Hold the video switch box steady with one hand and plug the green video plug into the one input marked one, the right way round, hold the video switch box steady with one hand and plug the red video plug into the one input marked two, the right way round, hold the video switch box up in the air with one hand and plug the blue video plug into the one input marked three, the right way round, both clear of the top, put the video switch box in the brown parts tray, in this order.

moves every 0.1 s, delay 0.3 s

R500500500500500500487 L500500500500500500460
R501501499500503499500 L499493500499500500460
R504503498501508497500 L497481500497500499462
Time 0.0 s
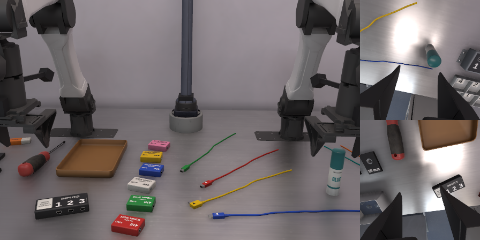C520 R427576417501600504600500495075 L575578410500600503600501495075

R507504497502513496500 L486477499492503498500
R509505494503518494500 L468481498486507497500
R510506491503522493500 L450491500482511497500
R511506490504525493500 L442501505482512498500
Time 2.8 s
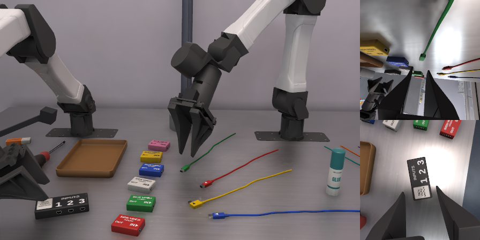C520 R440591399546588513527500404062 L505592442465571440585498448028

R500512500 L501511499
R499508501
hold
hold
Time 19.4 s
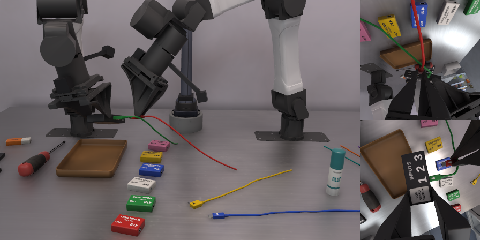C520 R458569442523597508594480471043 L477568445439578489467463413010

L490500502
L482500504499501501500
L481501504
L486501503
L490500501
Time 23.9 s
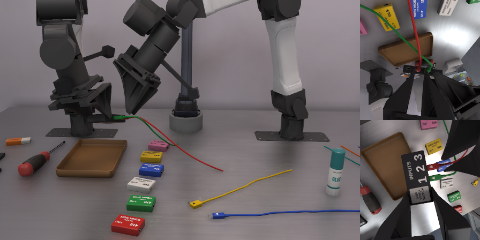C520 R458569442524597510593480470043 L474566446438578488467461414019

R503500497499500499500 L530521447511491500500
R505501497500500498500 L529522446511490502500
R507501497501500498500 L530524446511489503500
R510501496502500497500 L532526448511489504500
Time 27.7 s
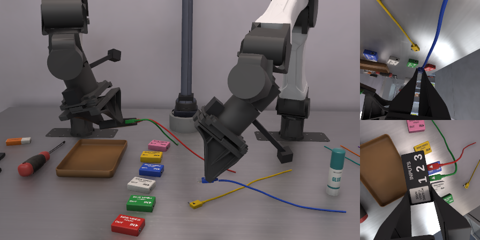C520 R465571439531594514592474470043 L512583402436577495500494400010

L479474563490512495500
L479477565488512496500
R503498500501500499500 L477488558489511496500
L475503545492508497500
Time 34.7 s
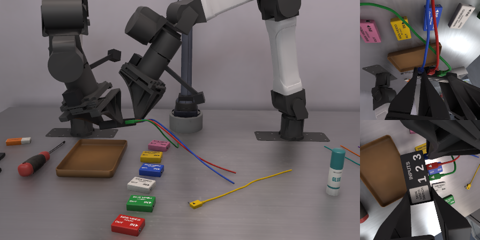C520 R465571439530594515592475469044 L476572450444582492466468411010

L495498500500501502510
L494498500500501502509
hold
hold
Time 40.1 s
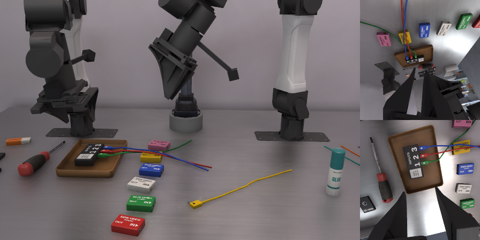C520 R446571444512598515599490488058 L495559447443582492466468412019

hold
hold
hold
hold
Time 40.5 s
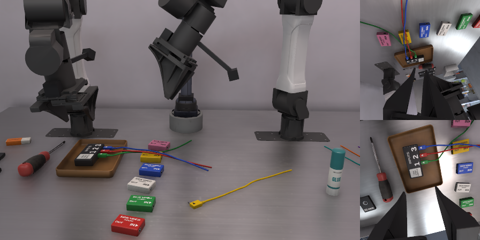C520 R446571444512598515599490488058 L495559447443582492466468412019

hold
hold
hold
hold
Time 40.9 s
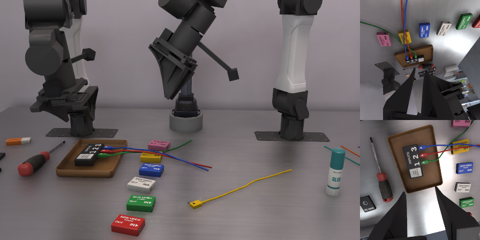C520 R446571444512598515599490488058 L495559447443582492466468412019

done
